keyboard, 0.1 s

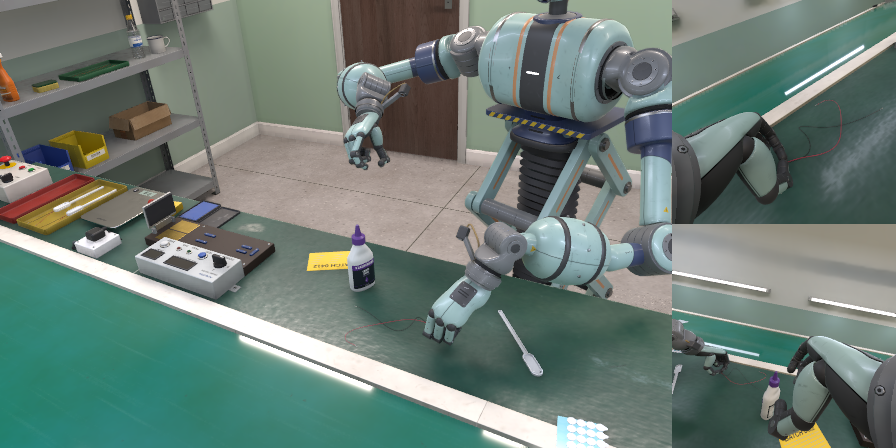R 35 510 1117, 18 86 -47, -62 -27 -74, 28, tips 16 17 107, 16 77 108, 6 44 75, -10 40 66. L 127 720 802, -17 97 19, 74 -1 68, 0, tips 17 -38 106, 20 -51 108, 6 -44 67, -10 -42 60. Camera 1488, -5 50 87, 100 10 0

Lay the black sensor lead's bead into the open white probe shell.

-
